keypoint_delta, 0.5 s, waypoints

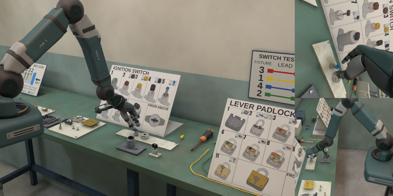R -59 592 1364, 45 88 -16, 35 0 94, 18, tips 15 24 124, 15 70 126, 7 43 74. Camera 650, 0 32 95, 100 1 0

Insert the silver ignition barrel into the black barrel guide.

R500513499502500504499500496t500504499i500495498m500500500
